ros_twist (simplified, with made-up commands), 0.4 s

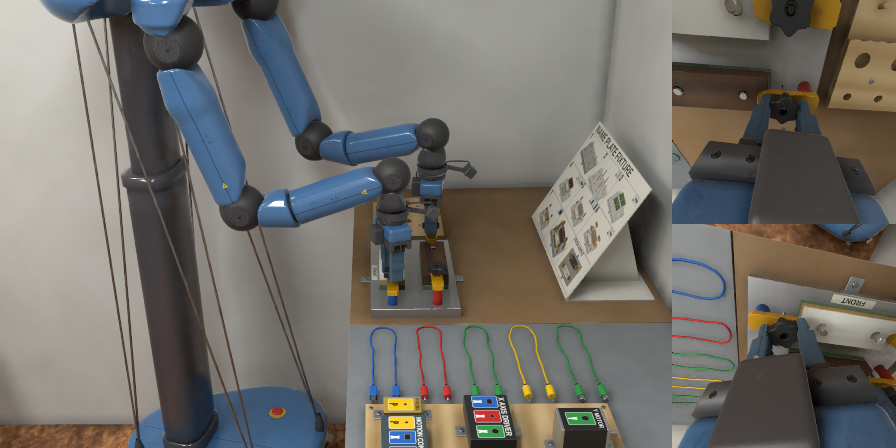R 485 -117 82, 0 0 -100, -57 82 0, 35. L 529 104 94, 0 0 -100, -12 99 0, 35. Base. Camera 830 -1653 964, -26 86 -44, 96 28 -3

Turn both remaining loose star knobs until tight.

right_twist: {linear: {x: 0.001, y: 0.000, z: 0.000}, angular: {x: 0.00, y: 0.00, z: 0.67}}
right_gripper: {position: 0.048}
left_twist: {linear: {x: 0.000, y: -0.002, z: 0.001}, angular: {x: 0.01, y: 0.00, z: 0.67}}
left_gripper: {position: 0.048}
cmd_vel: {linear: {x: 0.000, y: 0.000}, angular: {z: 0.000}}
